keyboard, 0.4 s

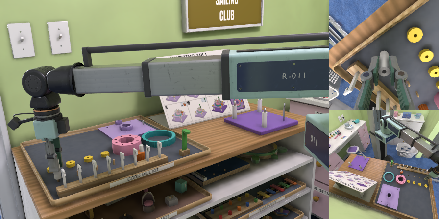R -312 364 771, 0 100 0, 2 0 100, 16. Base. Camera 421, -1 28 96, 100 5 0

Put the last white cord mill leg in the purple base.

> d48 r43 w24 q3 x16
